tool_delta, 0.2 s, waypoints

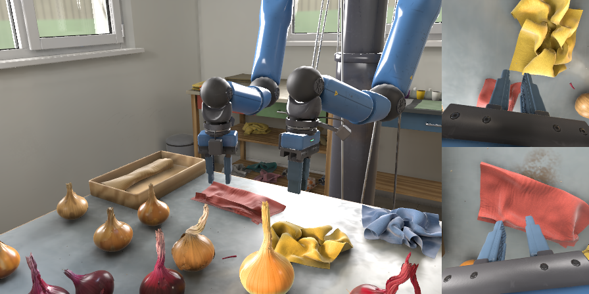R -16 386 926, 0 100 0, 99 0 -17, 34. L 158 352 786, -6 100 -7, -60 -9 -80, 21. Base. Camera 452, -1 31 95, 100 3 0

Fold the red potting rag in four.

R499515499500500518500 L515493498502500500503 B500500500
